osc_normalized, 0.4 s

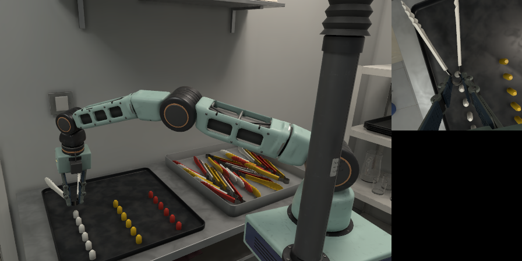R 518 552 82, 17 6 -98, 15 -99 -3, 25. Base. Camera -447 525 614, 88 -36 -31, -37 -93 3

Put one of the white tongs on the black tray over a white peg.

[0.002, 0.019, -0.022, 0.000, 0.000, 0.000, 1.00, 0.000, 0.000, 0.000]
